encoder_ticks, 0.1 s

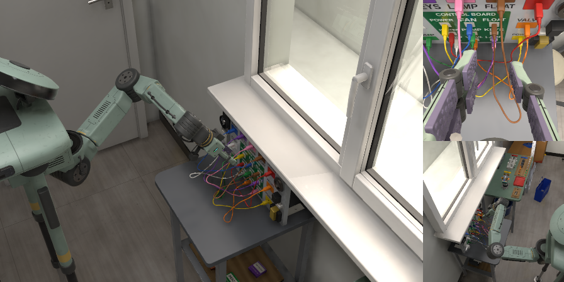R joints -25 112 73 112 -81 -93 -83, 705 -258 1030, 58 -5 -81, -9 -100 0, 36. Torso joints 611. Base. Camera -64 -1390 2361, 39 63 -68, 84 -54 -1
1761,3317,2876,3318,1126,984,1105,36,611,0,0,2048

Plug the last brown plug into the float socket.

1717,3309,2831,3390,1054,948,1069,36,612,0,0,2048
